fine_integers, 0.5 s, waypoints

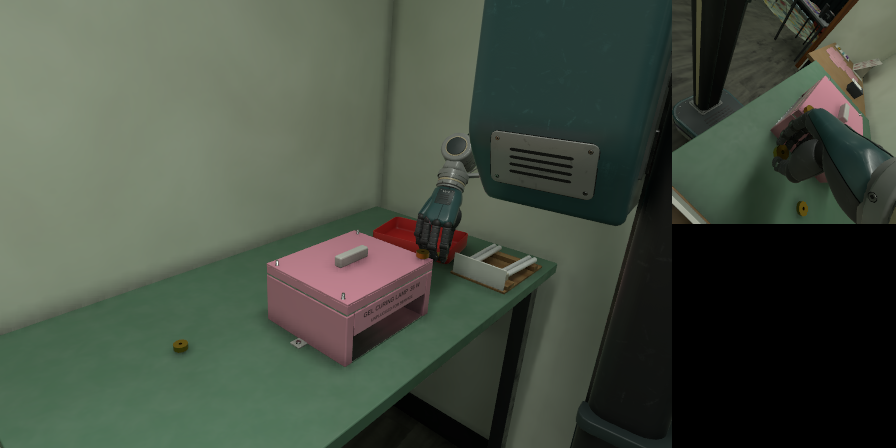R 306 -264 902, -1 1 -100, -20 98 1, 17, tips 15 30 124, 21 62 125, 4 63 125, -12 57 121, -27 59 109. Camera -114 592 1322, 60 -71 -36, -76 -65 3
30608,-26423,90231,3132,-31166,-184,1743,1494,2993,12398,2124,6166,12509,383,6307,12538,-1238,5716,12149,-2727,5921,10883

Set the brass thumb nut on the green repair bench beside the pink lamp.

30438,-27646,82153,3159,-31145,-41,241,1594,4495,11998,2083,5292,12228,383,5707,12338,-1241,5790,12151,-2727,5916,10885
